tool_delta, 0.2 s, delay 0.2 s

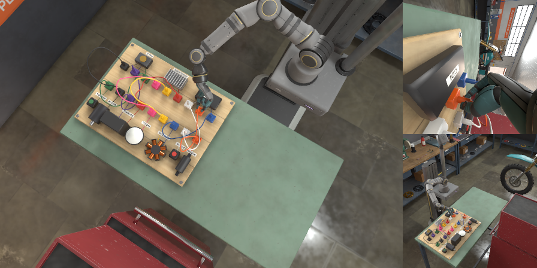R 1 1116 388, -40 69 -60, 77 -10 -63, 2, tips 12 29 104, 13 50 106, 6 38 53. Base. Camera 1159, 0 97 24, 100 0 0

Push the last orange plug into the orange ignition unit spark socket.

R499500500500500500509t500493500i500506499m500500501 B500500500
